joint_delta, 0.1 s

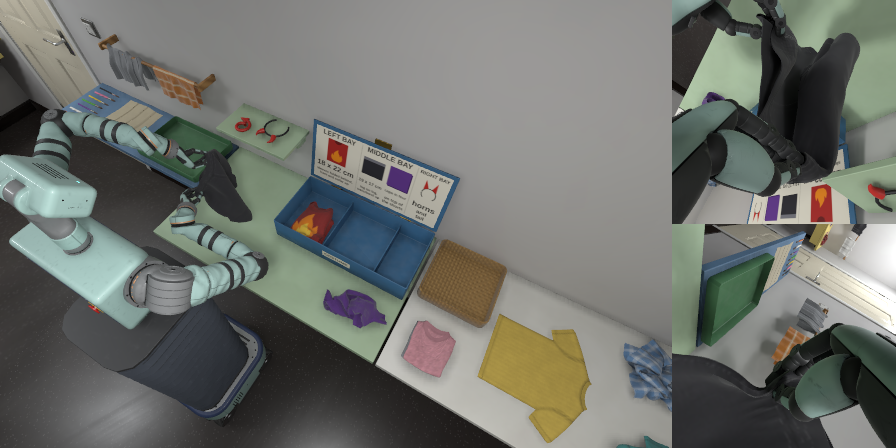R joints 46 18 -74 113 3 -73 12, 407 104 301, 94 -1 -35, 1 100 0, 0, tips 9 41 101, 19 46 104, 4 51 105. L joints 82 65 -74 124 79 -60 -67, 487 101 441, 94 -19 -28, 34 49 81, 0, tips 12 -38 102, 18 -45 106, 4 -44 105. Torso joints 422. Base. Camera -83 -767 1385, 48 28 -83, 51 -86 1

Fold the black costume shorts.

R504506499504508501494500t507520489i497483491m500490495 L498501500500499502498500t505476486i497522488m500509495 B500500500
